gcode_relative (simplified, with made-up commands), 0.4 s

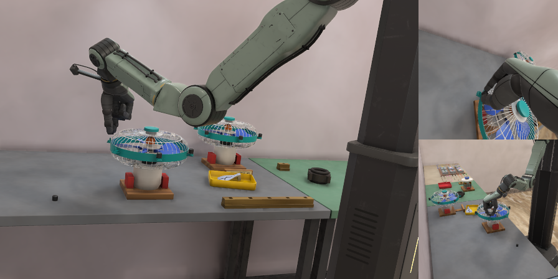R 742 9 190, 0 0 -100, 44 -90 0, 3, tips 19 40 148, 22 69 151, 8 53 78, -14 51 69. Base. Camera -369 885 466, 62 -76 -20, -75 -65 12

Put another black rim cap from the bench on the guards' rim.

G91 G1 X7.0 Y-0.6 Z-10.4 A-1.7 B-1.9 C-0.5 S0.0
